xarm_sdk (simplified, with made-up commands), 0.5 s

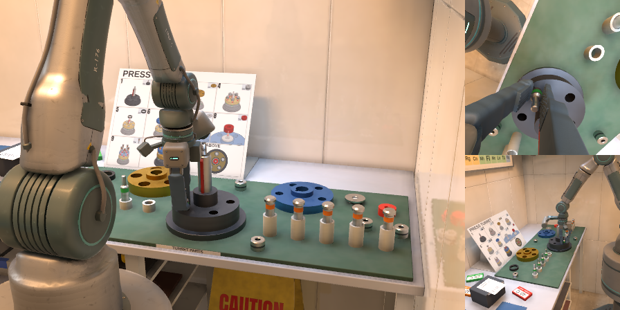R 432 97 71, 3 0 -100, 88 48 2, 18. Base. Camera -405 -563 556, 80 50 -34, 53 -85 -1
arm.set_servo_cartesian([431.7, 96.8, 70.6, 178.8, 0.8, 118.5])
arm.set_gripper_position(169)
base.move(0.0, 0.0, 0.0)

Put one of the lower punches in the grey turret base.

arm.set_servo_cartesian([433.2, 97.5, 75.5, 178.8, 0.7, 118.5])
arm.set_gripper_position(300)
base.move(0.1, 0.0, 0.0)
